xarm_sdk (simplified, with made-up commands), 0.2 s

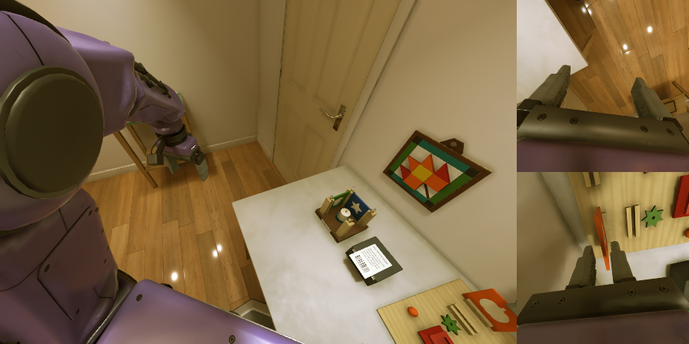R 375 -629 136, 0 0 -100, -51 86 0, 26. L 400 330 329, 0 0 -100, 0 100 0, 94. Base. Camera 125 24 714, 65 20 -74, 30 -95 0
right.set_servo_cartesian([374.6, -629.1, 136.5, -180.0, -0.3, -149.4])
right.set_gripper_position(235)
left.set_servo_cartesian([400.0, 330.4, 329.0, 180.0, 0.0, 180.0])
left.set_gripper_position(850)
base.move(0.0, 0.0, 0.0)

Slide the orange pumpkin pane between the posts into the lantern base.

right.set_servo_cartesian([374.7, -629.2, 106.2, -180.0, -0.3, -148.4])
left.set_servo_cartesian([400.6, 329.9, 328.9, 180.0, 0.0, 180.0])
